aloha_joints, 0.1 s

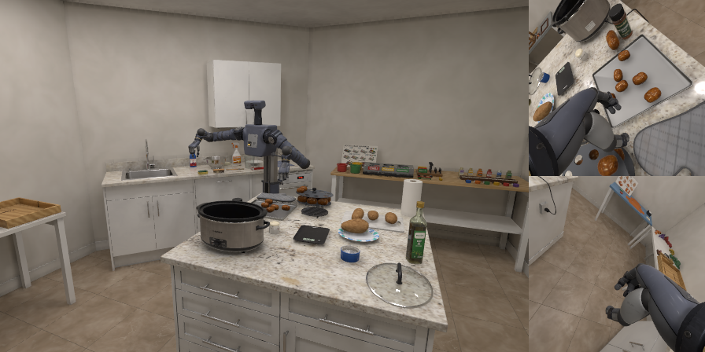R joints 63 69 -54 117 68 -72 30, 520 -291 288, 0 -1 -100, 97 26 0, 22, tips 15 21 124, 15 73 126, 7 43 74, -10 40 66, -21 39 59. L joints -25 48 47 117 52 -96 16, 323 539 178, -23 -10 -97, -88 -41 25, 48, tips 15 -16 124, 23 -78 125, 7 -79 125, -10 -40 66, -21 -39 59. Torso joints 867. Base. Camera 1956 1990 715, -69 -69 -22, -71 71 0
[-0.428, 0.832, 0.819, 2.039, 0.910, -1.679, 0.276, 0.50, 0.015, -0.016, 0.124, 0.023, -0.078, 0.125, 0.007, -0.079, 0.125, -0.010, -0.040, 0.066, -0.021, -0.039, 0.059, 1.108, 1.203, -0.936, 2.038, 1.195, -1.260, 0.522, 0.23, 0.015, 0.021, 0.124, 0.015, 0.073, 0.126, 0.007, 0.043, 0.074, -0.010, 0.040, 0.066, -0.021, 0.039, 0.059, 0.867, 0.000, 0.000, 0.000]

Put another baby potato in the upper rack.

[-0.306, 0.891, 0.613, 2.037, 0.853, -1.664, 0.455, 0.51, 0.015, -0.015, 0.124, 0.023, -0.078, 0.125, 0.007, -0.080, 0.125, -0.010, -0.040, 0.066, -0.021, -0.040, 0.060, 1.108, 1.203, -0.936, 2.037, 1.195, -1.260, 0.521, 0.23, 0.015, 0.021, 0.124, 0.015, 0.073, 0.126, 0.007, 0.043, 0.075, -0.010, 0.040, 0.066, -0.022, 0.039, 0.059, 0.867, 0.000, 0.000, 0.000]
